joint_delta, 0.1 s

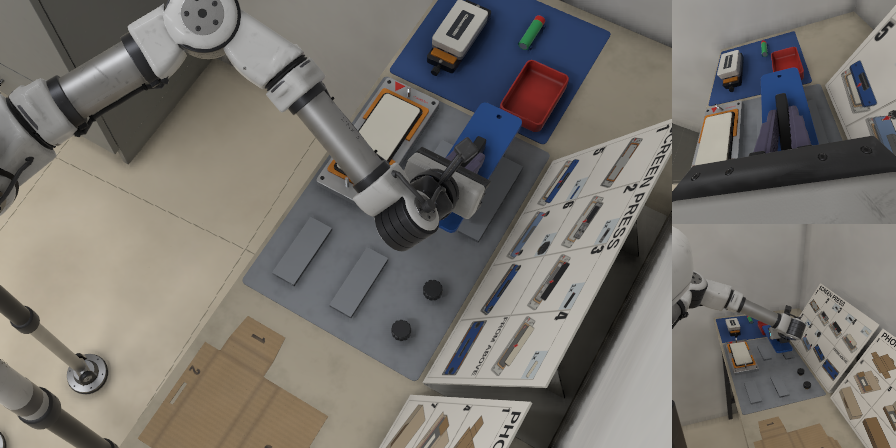R joints 0 103 118 89 130 87 -120, 844 -280 95, 78 31 -54, 37 -93 0, 16. Torso joints 630. Base. Camera 346 -746 1278, 21 38 -90, 81 -59 -6

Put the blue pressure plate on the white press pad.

R427530500608508510465493
